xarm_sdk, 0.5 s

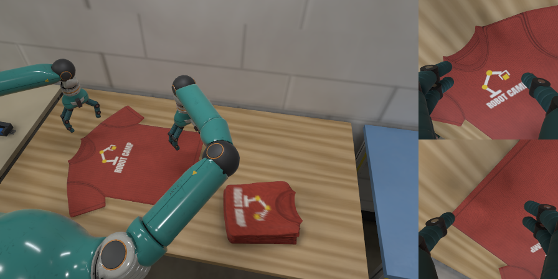R 592 -228 144, 1 0 -100, -78 62 0, 91, tips 0 -54 146, 12 54 147, -12 55 147. L 580 176 139, 0 0 -100, 78 -62 0, 91, tips 0 54 146, 12 -55 147, -12 -55 147. Base. Camera -154 -503 1049, 63 17 -76, 25 -97 -1
right.set_servo_cartesian([591.5, -228.3, 144.3, -179.7, 0.1, -128.7])
right.set_gripper_position(615)
right.move_thumb(0.0, -53.9, 145.5)
right.move_index(11.5, 54.5, 146.5)
right.move_middle(-11.5, 54.5, 146.5)
left.set_servo_cartesian([580.2, 175.9, 138.9, 179.9, 0.0, 51.6])
left.set_gripper_position(616)
left.move_thumb(0.0, 53.6, 145.7)
left.move_index(11.5, -54.8, 146.5)
left.move_middle(-11.5, -54.8, 146.5)
base.move(0.0, 0.0, 0.0)

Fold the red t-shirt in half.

right.set_servo_cartesian([621.7, -227.9, 101.4, -179.5, 0.4, -109.6])
right.set_gripper_position(479)
right.move_thumb(0.0, -41.9, 145.5)
right.move_index(11.5, 45.5, 146.5)
right.move_middle(-11.5, 45.5, 146.5)
left.set_servo_cartesian([604.0, 179.2, 100.1, 179.9, -0.4, 70.0])
left.set_gripper_position(480)
left.move_thumb(0.0, 42.3, 145.7)
left.move_index(11.5, -45.6, 146.5)
left.move_middle(-11.5, -45.6, 146.5)
